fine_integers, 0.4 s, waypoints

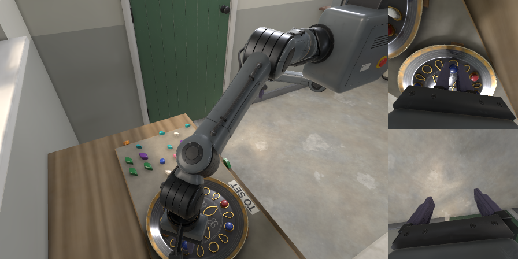R 528 -81 577, 0 0 -100, 0 100 0, 94. L -240 826 831, 0 0 -100, 72 70 0, 20. Base. Camera -474 922 1410, 68 -36 -64, -47 -88 -1
52848,-8114,57697,-2,31415,-6,9400,-23958,82595,83108,-12230,-28924,5,1997,0,0,0

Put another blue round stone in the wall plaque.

52849,-8113,57703,-3,31414,-5,9400,-23955,82600,81548,-12232,-28921,-3,997,6,-6,3
